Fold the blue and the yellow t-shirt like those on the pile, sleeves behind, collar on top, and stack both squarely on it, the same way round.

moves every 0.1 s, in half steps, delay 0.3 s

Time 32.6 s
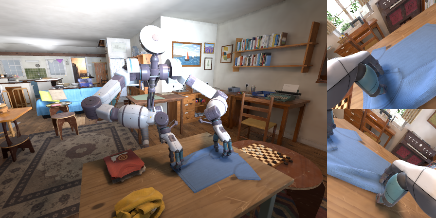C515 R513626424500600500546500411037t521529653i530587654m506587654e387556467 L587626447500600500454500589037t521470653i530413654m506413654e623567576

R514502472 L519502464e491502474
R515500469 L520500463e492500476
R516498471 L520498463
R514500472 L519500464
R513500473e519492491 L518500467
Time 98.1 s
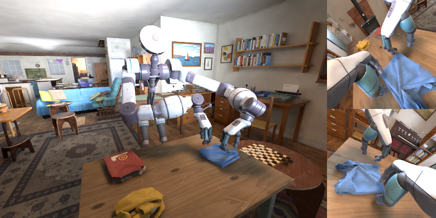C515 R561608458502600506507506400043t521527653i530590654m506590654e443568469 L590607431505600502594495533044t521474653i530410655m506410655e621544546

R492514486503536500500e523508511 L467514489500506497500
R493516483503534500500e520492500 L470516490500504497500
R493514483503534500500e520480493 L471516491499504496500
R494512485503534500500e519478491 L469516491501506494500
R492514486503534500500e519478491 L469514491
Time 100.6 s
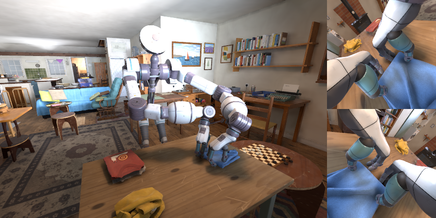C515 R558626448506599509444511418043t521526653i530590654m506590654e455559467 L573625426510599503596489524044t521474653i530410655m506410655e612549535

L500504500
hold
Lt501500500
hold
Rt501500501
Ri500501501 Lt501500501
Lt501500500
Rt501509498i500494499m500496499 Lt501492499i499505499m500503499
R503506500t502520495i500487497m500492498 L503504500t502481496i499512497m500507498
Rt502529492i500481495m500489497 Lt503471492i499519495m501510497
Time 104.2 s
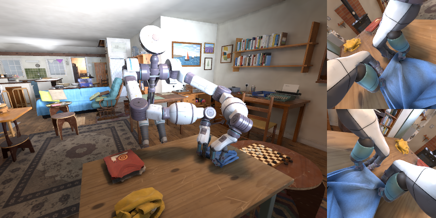C515 R560627449506600507444509418003t523549651i530574654m506572653e458561469 L575627427509600502596491525002t524450651i532428654m506428654e612551536

Ri499477491 Li499523491
hold
Ri500477491 Lt503472488m501511496
R502498503500500503500t503528488m501490496 L504498499500500503500
R504488505498500504500 L506486501
R506478505497500502500 L508476501498500504500t504471487i501524490m500512495
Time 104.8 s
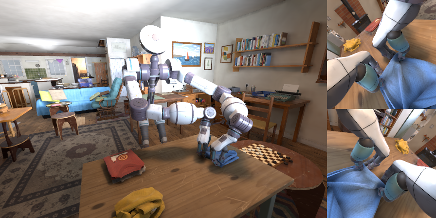C515 R560627449506600507444509418003t522549651i528574654m506572653e458561469 L575627427509600502597491524002t522451651i528428654m506428654e612551537

R506472505497500502500i499477490m500489495e513474491 L507470503498500504500
R505470504495500504500e515456484 L505470504499500506500i502524490
R505468504495500504500t502529487e516446481 L505470504499500506500t505470487
R505470504498500504500i499476490e516446481 L507472503499500506500
R504470502498500504500e515446484 L507472503
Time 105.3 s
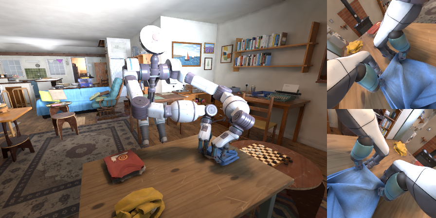C515 R561621450503600504444505417003t523549651i530573654m506572654e461555467 L576621428505600501597495524002t521451651i525428654m506430654e615549539

R505472504497500502500e517446485 L505472504501500504500t504470486i502525490m501512494
R505470504497500502500t502529487m501489495e516452491 L505468504499500506500
R504480505 L502480503
L503490500
R500500500 Lt504469486
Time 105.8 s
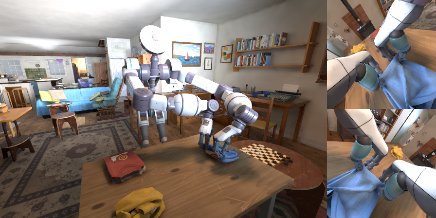C515 R562614451501600500444501417002t524549651i534572654m505572654e465541463 L578613429501600500597499524002t522451652i527428655m506430654e617547541

R499500498
hold
hold
hold
R501502502
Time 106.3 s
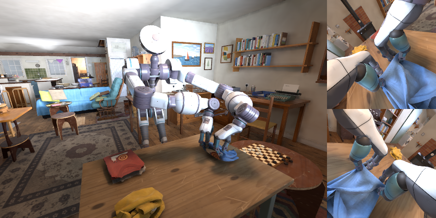C515 R562612451500600500444501417002t524549651i534572654m506571654e465540463 L578612429500600500597500524002t522451652i527428655m506430654e617547541

R501502502
hold
hold
hold
R506484505498498501500e509474496 L505484504
R511470509e516450491 L513468508500498500500
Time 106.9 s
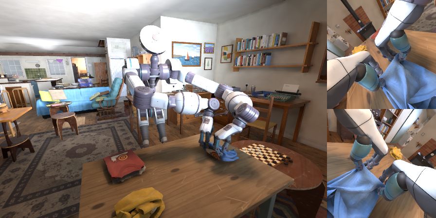C515 R562612451500600501444501417002t524549651i534572654m506571654e465540463 L578612429500600500597500524002t522451652i527428655m506430654e617547541

R514458509e520436490 L517460510
R513462511500498500500e518442494 L517464513
R514462509e515454497 L515464511500498500500
R514464509e513468501 L514462509
R513464511503498500500e514466499 L515466511501498502500
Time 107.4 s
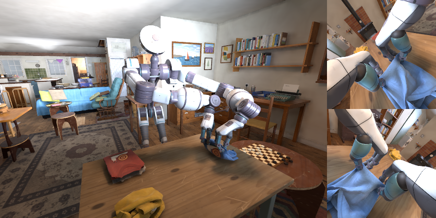C515 R565605453500600499445500416002t524549651i534572654m506571654e469529461 L581604431501600500597500525002t522451652i527428655m506430654e620544543

R513460508e512462499 L517460507
R514462509500498500500 L515464511500498500500e515470511
R514462509500498500500 L514464509e517466513
R509460506500496500500 L513460508500496500500
R504462505 L506462505
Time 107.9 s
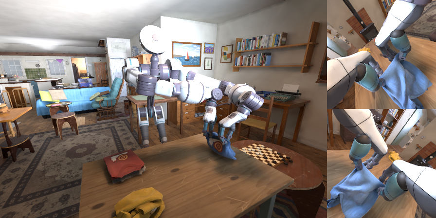C515 R569595456500600500446500416002t525549651i534572654m506571654e472520461 L585595434500600500596500527002t522451652i528428655m506430654e624538547

R501458502500496500500 L506458501500496500500
R503456500500496500500 L505458504500496500500
R501458502500496500500e498470497 L505458506500496500500
R502458503500496500500e500456497 L505458504500496500500
R504458502500496500500e502456499 L507458503
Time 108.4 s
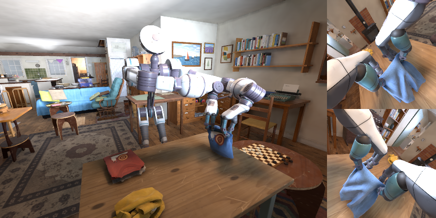C515 R570584457500600500449500414002t525549651i534572654m506571654e473515461 L587584435500600500595500530002t522451652i528428655m506430654e627533549

R503460500e500472500 L505458504501496502500
R503458500500496500500e497490500 L504458502
R500460500e493494497 L503462500500496500500
R489466491498494501500 L494466495500492500500
R473472480498490504500 L482472489498490501500
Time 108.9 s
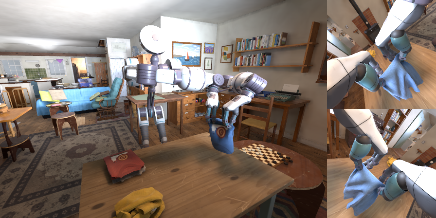C515 R571573457500600500452500412002t525549651i534572654m506571654e472506461 L589572436500600500594500533002t522451652i528428655m506430654e629528551

R465476476500488503500 L475476483497490502500
R465478476498488501500 L474478482497488502500
R467478475497488502500 L474478482497488502500e500488493
R468476476497490502500 L475476483497490502500
R468476476498490501500e460472489 L477476485497490502500
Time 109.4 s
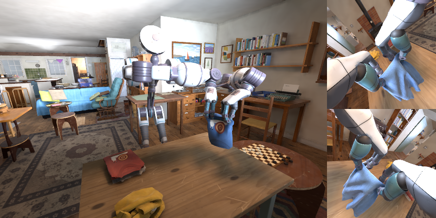C515 R565566453498600499459498409002t525549651i534572654m506571654e467503458 L585565434499600498592502540002t522451652i528428655m506430654e629527550

R465478476500488503500e457474489 L474480484498488504500
R460484475497486502500e449480488 L465486486497486502500
R452496475497484502500e441488486 L459496488496484501500
R448496473497484502500 L456494490494484502500i501525489
R448498476496484501500 L456498490495484504500
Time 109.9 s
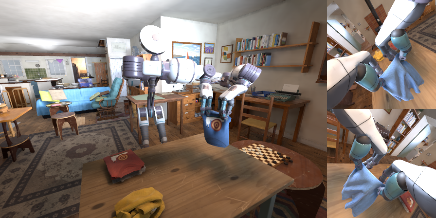C515 R555560446497600496470495405002t525549651i534572654m506571654e453496454 L577559429497600496586505551001t522451652i528428655m506430654e628524548

R450496475496484501500 L456498490497484502500
R450498475497482502500e431488493 L455498488496482501500
R450498475497482502500e430484496 L455498488494482502500
R448498476496484501500e429490497 L456498490494484502500
R448498476496484501500e427494498 L456500490496484501500
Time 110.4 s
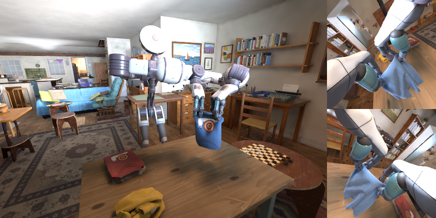C515 R542559439496600491485491402002t525549651i534573654m506571654e435494451 L565558426497600492577508563001t520451652i524428654m506430654e628525548

R448498473497484502500e428496500 L456498490497484502500
R448496473498484501500e428496503 L456496487495482504500
R450498475497482500500e426494507 L457498489494482502500e495494489
R450498475496482501500 L456498490496484501500e492492486
R448496476496484501500 L456496490496484501500
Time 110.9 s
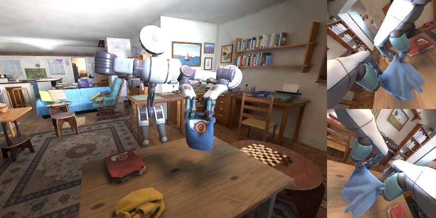C515 R528558431496599487501487401002t526549651i534573654m506571654e416492451 L553558422496599487566512574001t520451652i525428654m506430654e627524545

R448500476497484502500 L454500491496484501500
R448498473497484502500 L456500487494482502500
R450498475496482501500e424498518 L456498487494482502500
R450498475497482500500e424498521 L456498490496484501500
R447496474497484500500e428500523 L456496490496484501500
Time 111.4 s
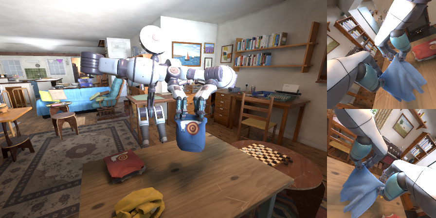C515 R516558425497598483515484402002t526549651i534573655m506571654e401491453 L542557420498599483555515582001t520451652i525428654m506430654e625524542

R447498474496484501500e429502524 L456498490496482501500
R450500475496484501500 L454500491496484501500
R451502476497484500500 L453502490494484499500
R452504478496484498500 L454504491493484497500
R454504477494484499500 L451504491493484497500e473506466
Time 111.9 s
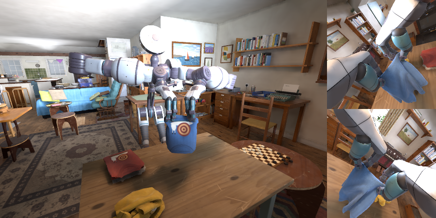C515 R503557418499598479530480407002t526550651i534573655m506570654e382491458 L530557416499598479541519589001t520451652i525428654m506430654e620525535

R454504477494484499500e441506531 L453502492494484499500
R452504475496484498500e440506533 L453502492494484499500
R452502475495486496500e441508535 L453502492493484497500
R452506478495486496500 L451506494495484496500
R454504477496484498500 L450502492494486499500
